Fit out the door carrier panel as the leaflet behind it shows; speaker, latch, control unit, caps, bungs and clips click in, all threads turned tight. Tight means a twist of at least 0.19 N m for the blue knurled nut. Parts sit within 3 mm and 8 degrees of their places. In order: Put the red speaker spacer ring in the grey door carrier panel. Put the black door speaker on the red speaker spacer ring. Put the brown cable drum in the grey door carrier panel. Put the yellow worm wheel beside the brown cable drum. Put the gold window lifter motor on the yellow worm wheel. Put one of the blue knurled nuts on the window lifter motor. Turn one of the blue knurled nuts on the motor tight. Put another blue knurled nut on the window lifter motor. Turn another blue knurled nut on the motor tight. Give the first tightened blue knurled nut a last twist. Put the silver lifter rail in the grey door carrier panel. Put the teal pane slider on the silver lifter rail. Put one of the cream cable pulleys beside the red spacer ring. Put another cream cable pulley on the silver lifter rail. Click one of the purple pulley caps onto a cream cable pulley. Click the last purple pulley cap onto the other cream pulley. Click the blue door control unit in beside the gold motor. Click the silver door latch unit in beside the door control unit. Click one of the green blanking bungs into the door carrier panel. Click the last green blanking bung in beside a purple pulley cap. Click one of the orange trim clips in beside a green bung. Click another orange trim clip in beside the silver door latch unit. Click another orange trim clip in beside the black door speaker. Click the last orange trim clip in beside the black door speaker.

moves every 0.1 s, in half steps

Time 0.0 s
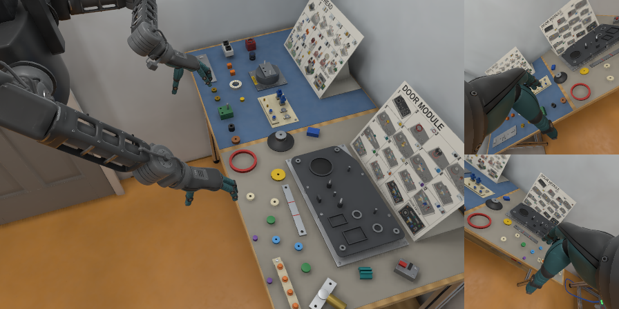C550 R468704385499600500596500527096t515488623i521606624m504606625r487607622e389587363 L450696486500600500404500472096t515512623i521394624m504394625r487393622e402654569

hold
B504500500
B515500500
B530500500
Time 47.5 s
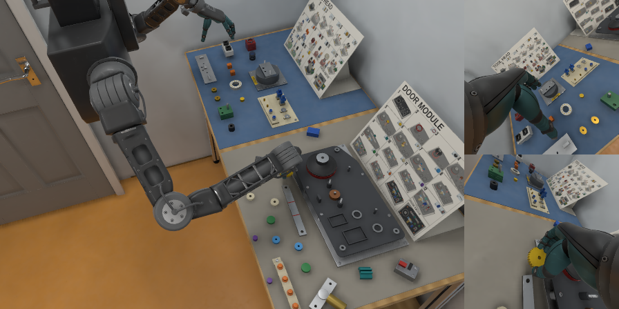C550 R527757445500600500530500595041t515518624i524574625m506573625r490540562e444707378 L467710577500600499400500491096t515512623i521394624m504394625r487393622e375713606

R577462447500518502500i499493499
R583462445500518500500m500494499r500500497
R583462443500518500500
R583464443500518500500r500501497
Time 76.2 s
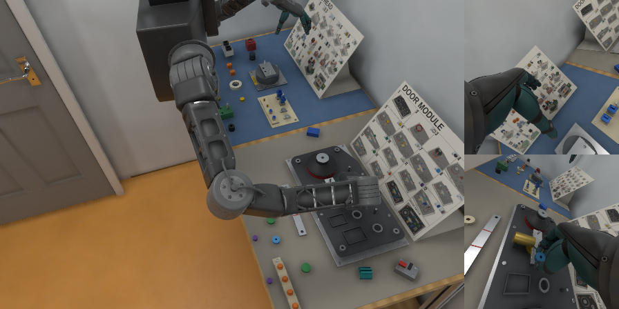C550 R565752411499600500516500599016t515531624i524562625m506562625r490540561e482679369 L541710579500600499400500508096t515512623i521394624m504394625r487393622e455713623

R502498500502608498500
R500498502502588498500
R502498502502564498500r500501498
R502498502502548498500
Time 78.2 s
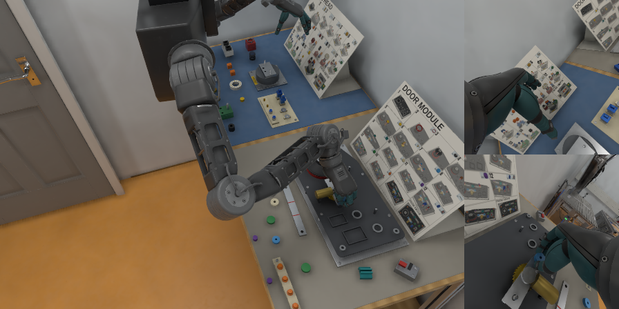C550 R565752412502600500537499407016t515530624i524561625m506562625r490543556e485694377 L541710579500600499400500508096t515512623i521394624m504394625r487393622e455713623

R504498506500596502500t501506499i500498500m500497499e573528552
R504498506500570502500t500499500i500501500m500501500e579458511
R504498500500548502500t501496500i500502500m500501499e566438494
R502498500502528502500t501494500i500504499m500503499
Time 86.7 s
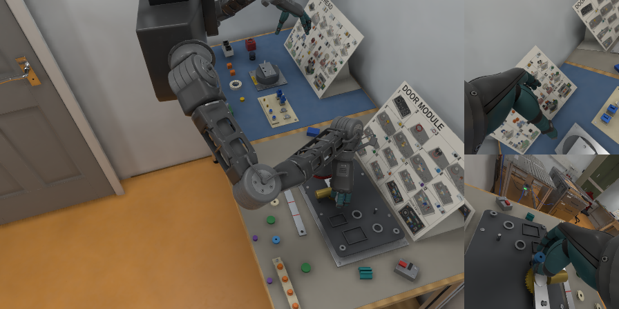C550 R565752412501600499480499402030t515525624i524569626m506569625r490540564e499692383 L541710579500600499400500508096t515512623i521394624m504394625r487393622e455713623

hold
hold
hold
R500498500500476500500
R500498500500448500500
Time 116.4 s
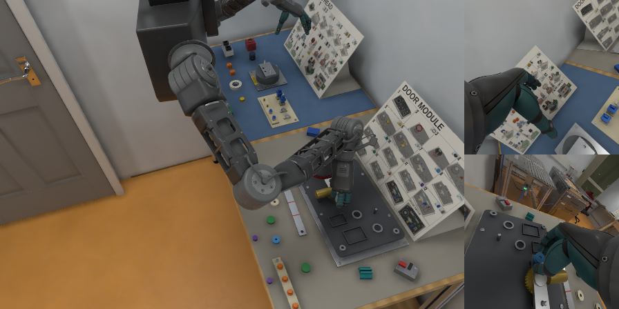C550 R565752412501600499479499402029t515525624i524569625m506569625r490540566e500692383 L541710579500600499400500508096t515512623i521394624m504394625r487393622e455713623

R500498500500450500500
R498498498500422500500
R498498498500404500500
R496498498500392500500
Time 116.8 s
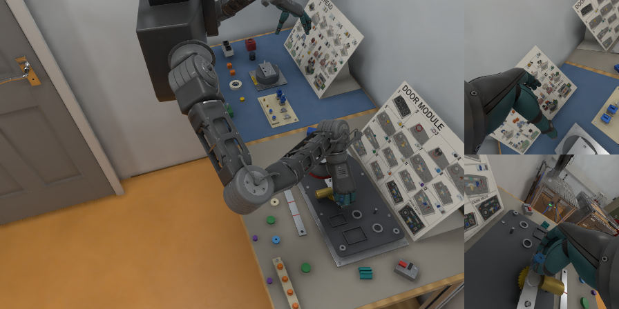C550 R566752412501600499527499404029t515525624i524569625m506569625r490540566e493684375 L541710579500600499400500508096t515512623i521394624m504394625r487393622e455713623

R496496500500390500500
R498496500500390500500t500499500
R500498500500390500500
R500500498500390500500
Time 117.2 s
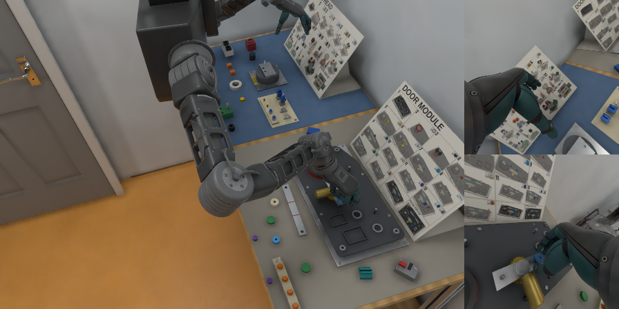C550 R565751412501600500587499450029t515525624i524569625m506569625r490540566e481667366 L541710579500600499400500508096t515512623i521394624m504394625r487393622e455713623

R500500498502394500500
R500498498502412500500
R500498498502432498500
R500500498502444500500
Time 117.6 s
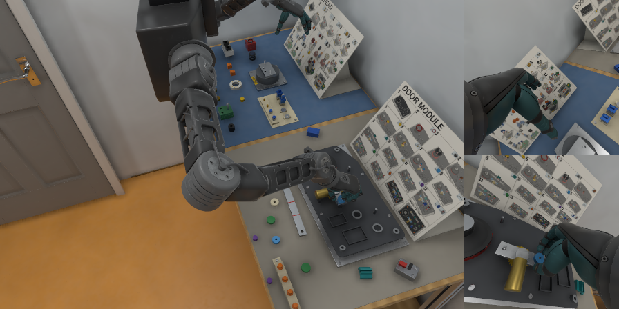C550 R565751412500600501599499511029t515525624i524569625m506569625r490540566e476657364 L541710579500600499400500508096t515512623i521394624m504394625r487393622e455713623

R500502498502448500500
R502500498500452500500
R504500498500454498500
R502502500500456500500
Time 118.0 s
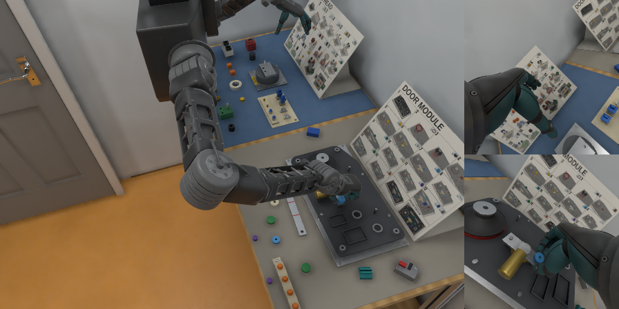C550 R565752411500600501590499544029t515525624i524569625m506569625r490540566e475656364 L541710579500600499400500508096t515512623i521394624m504394625r487393622e455713623

R502502500500456500500
R500502500500456500500
R500502500500450500500
R500502502500446500500t500504500i500496500m500496500
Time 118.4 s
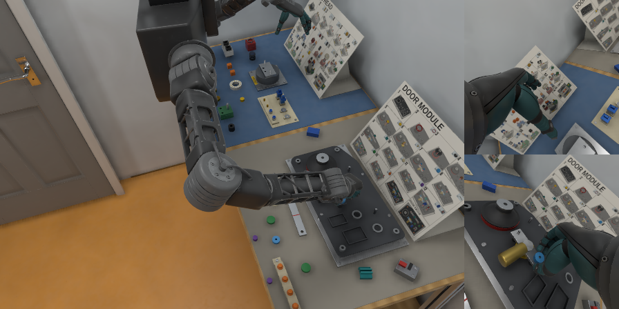C550 R565752411500600501572499570029t515525624i524569625m506569625r490540566e477659364 L541710579500600499400500508096t515512623i521394624m504394625r487393622e455713623

R500502502500460500500m500495500
R500506500500482500500t500504500i500496500
Rt500504500i500495500m500495500
R500504500m500495500
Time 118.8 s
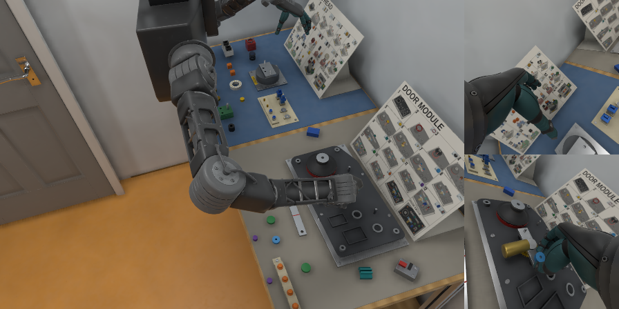C550 R565753411500600502558499581020t515529624i524564625m506564625r490540566e479662365 L541710579500600499400500508096t515512623i521394624m504394625r487393622e455713623

Rt500503500i500495500m500501500
R500502500500502500500t500504499i499498499m500498499
R498502500500518500500t501516495i498493498m500493497r500501498
R498502500500534500500t502522492i498490496m499489495r500500497
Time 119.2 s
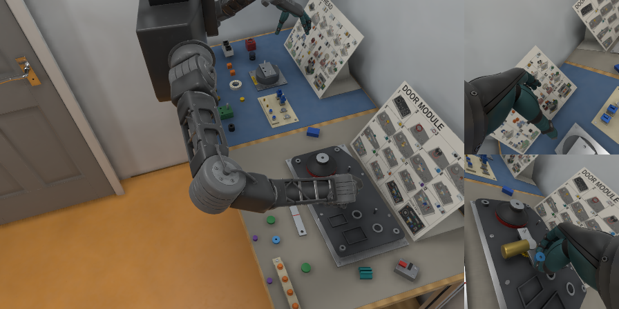C550 R565753412500600502562499579017t515531624i524562625m506563625r490540565e478662365 L541710579500600499400500508096t515512623i521394624m504394625r487393622e455713623

R498500500500544500500t502518494i498491497m499491497
R500500500500544500500t504520493i498490497m499490496r500500497
R500500500500544500500t506521492m500489495r500500497
R500500500500544500500t508525490i498488496m500487494
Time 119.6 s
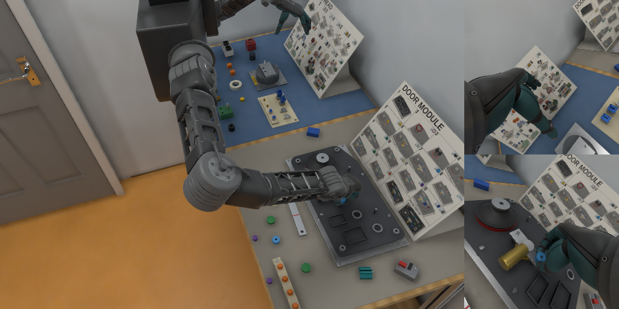C550 R565753412500600501582500557015t511532623i524562625m506562625r490540561e476658364 L541710579500600499400500508096t515512623i521394624m504394625r487393622e455713623

R500500500500544500500t509528488i497486494m500485493r500500497
R500500500500544500500t510528488
R500500500500544500500t512528488i497487495r500501497
R500500500500546500500t514528488
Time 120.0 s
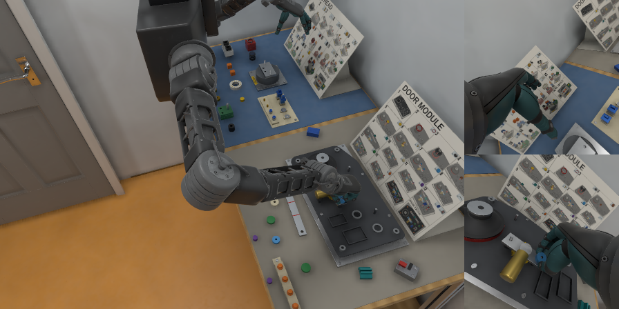C550 R565753412500600501595500530013t507533623i523560624m507563625r490540558e476657364 L541710579500600499400500508096t515512623i521394624m504394625r487393622e455713623

R500500500500558500500
R500500500502574500500t518528488m498483492r500501499
R502500500502586498500
R502500500500588500500t523528487i498491496m497481491r500501499
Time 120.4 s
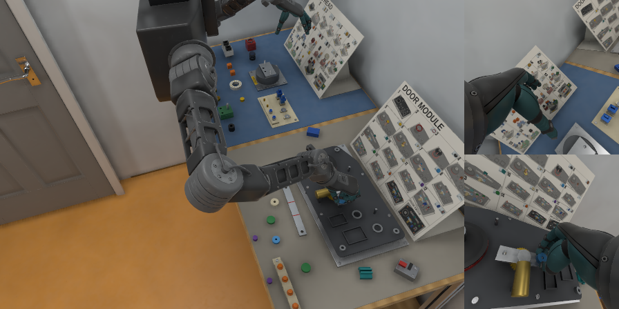C550 R565753413501600502600499492013t504534622i523558624m509565625r490542557e478661365 L541710579500600499400500508096t515512623i521394624m504394625r487393622e455713623

R502500496498580500500e533550514
R502500494500564500500t520529487i499494498m496478490r499501499
R500500492498542500500t509527488i499493498m497476489
Rt494515494i499491497m499484493
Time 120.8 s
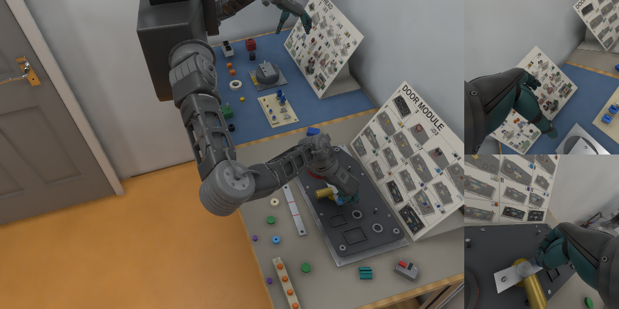C550 R567753412503600500582497443000t526550617i523558624m503558623r489543556e483669367 L542710579500600499400500508096t515512623i521394624m504394625r487393622e455713623

R488504503500504504500i498487496m502487495
Ri497486495m504490496
Rt492511495m502487494
Rt492513494i498485494m500486493
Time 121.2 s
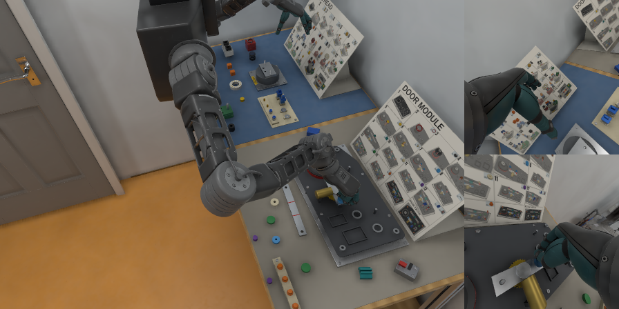C550 R567752412503600500581498441000t527551618i522557625m506558624r489543556e483670367 L542710579500600499400500508096t515512623i521394624m504394625r487393622e455713623

hold
Re490516501
Rm500485493
Ri496485494e484524501
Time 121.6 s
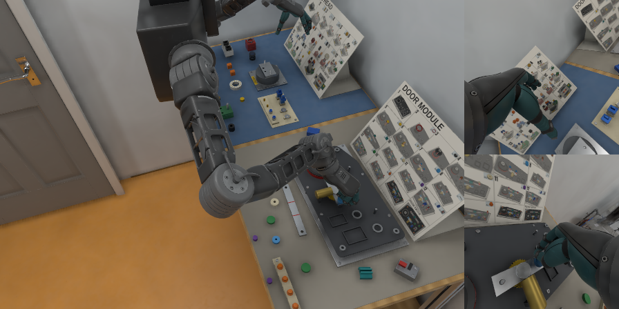C550 R567752412503600500581498441000t528551618i525557625m504557624r489543556e482672367 L542710579500600499400500508096t515512623i521394624m504394625r487393622e455713623

Rt492513493e484526503
Rt492514493i496484494m501485493e480530503
R490508507e480532505
Re478538507
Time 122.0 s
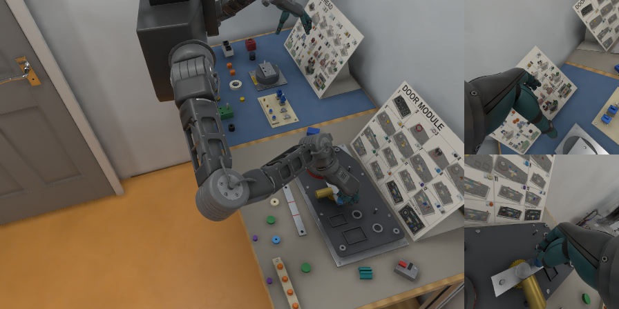C550 R567752412503600500581498441000t527551619i524557625m508557625r489543556e479677368 L542710579500600499400500508096t515512623i521394624m504394625r487393622e455713623

Rt492515492i496484493m497484492e475544510
Rt492516492i496483493e471550512
Re467556516
Re465564524
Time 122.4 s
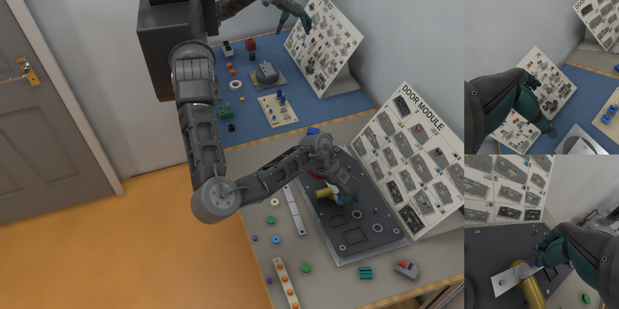C550 R567752412503600500581498441000t528550619i525557625m509557625r489543556e474687370 L542710579500600499400500508096t515512623i521394624m504394625r487393622e455713623

Re462570530
R488510507m496484492e460574538
Re461576544
Re463576552
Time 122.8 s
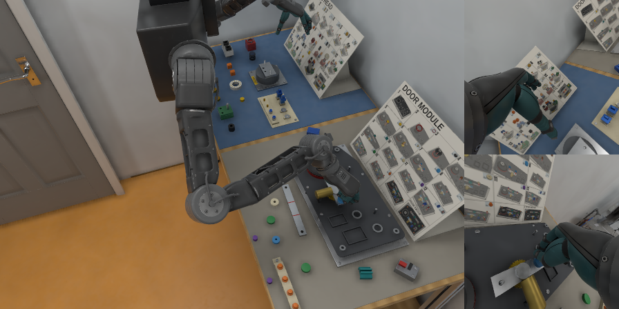C550 R567752412503600500581498441000t528550619i525557626m510557625r489543556e467701377 L542710579500600499400500508096t515512623i521394624m504394625r487393622e455713623

R488510507e465574558
Re468572566
Re470570572
R486510505e474566578
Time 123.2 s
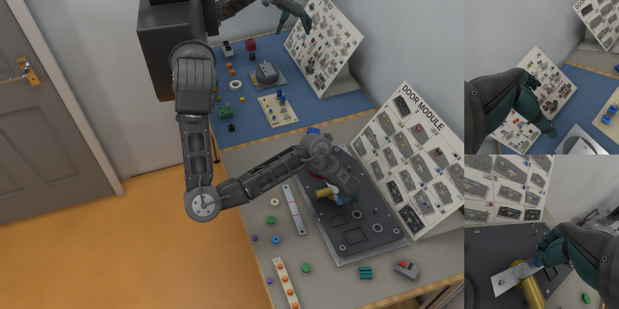C550 R567752412503600500581498441000t528551619i525557626m510557625r489543556e461715390 L542710579500600499400500508096t515512623i521394624m504394625r487393622e455713623

Re478556573
Rm495483492
R488510505500500504500
hold
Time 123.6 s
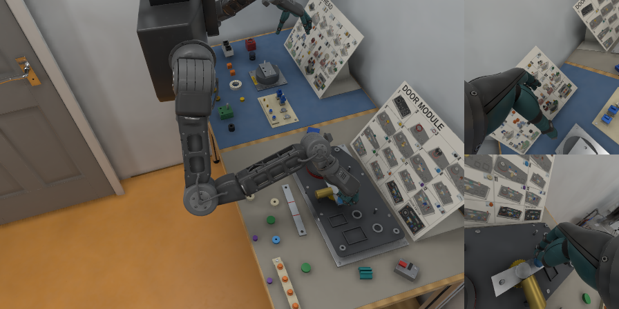C550 R567752412503600500581498441000t528551619i525557626m502555625r489543556e459722399 L542710579500600499400500508096t515512623i521394624m504394625r487393622e455713623

hold
R488508503500486502500t496515493
R488508501500474502500t495509495i496486494m504489494r501500501
R488508501500462502500t492492502i498498498m504500498r501499505
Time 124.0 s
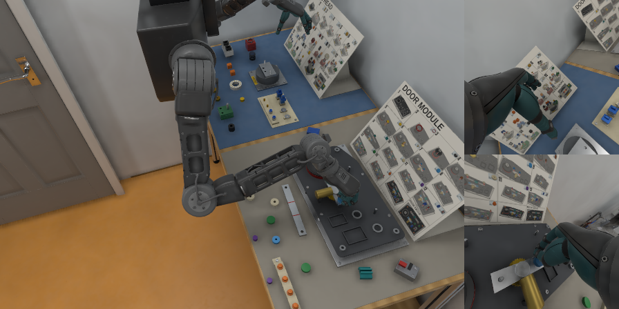C550 R567752412503600500585498448000t529552619i525558626m501553624r489543556e458721397 L542710579500600499400500508096t515512623i521394624m504394625r487393622e455713623

R488508503500454502500t490475506i500509500m504513501r501497507
R488508503500440502500t486471507i501511500m502515501r500499506
R490508501500426504500t484466507i500510500m502516501r500499506
R490510495500418504500t482466505m502508500
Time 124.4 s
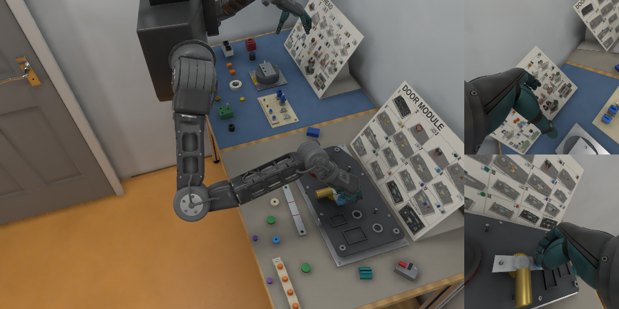C550 R566752413502600501599499484015t525538622i525568626m505568625r490541563e455712387 L542710579500600499400500508096t515512623i521394624m504394625r487393622e455713623

R491508490500416502500t483470502m501502500r500499503
R500500498502416498500t495494500
R504498502502416498500t503507500e531430450
R504498500502416498500t505511500
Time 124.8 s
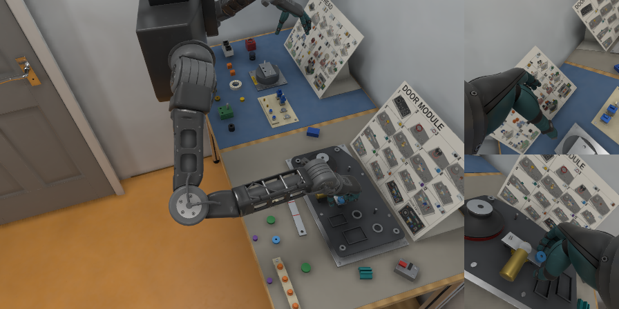C550 R565753412500600501594500534042t510513624i524570625m506570625r490540566e457697375 L541710579500600499400500508096t515512623i521394624m504394625r487393622e455713623

R502498498502420498500t504508500
R504496498502432498500
R502498502502448500500t501504500m500495500
R500498502500470500500t500504500
